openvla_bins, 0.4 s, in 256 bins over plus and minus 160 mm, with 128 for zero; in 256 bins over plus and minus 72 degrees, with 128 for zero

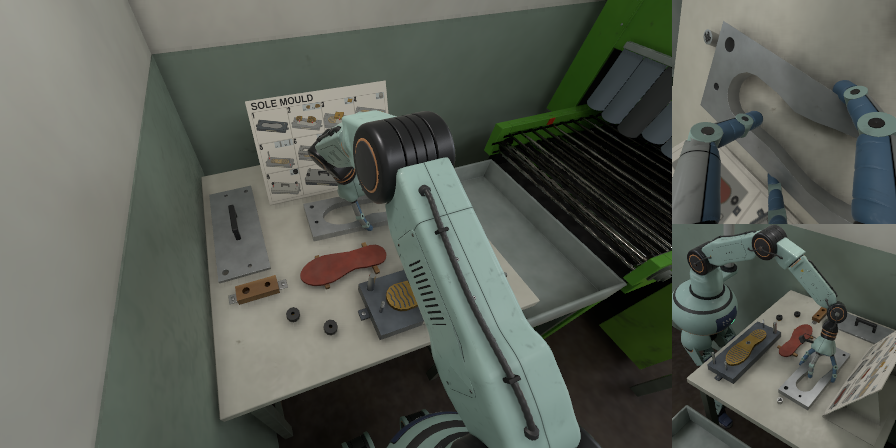R 94 -56 896, 45 46 77, -85 49 20, 108, tips 0 -36 147, 72 23 146, -70 23 147. Base. Head -19 50. Camera 1526, 0 -65 -76

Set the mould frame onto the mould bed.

131 127 127 128 128 128 255 128 79 120 177 158 116 78 158 116 128 128 128 128 128
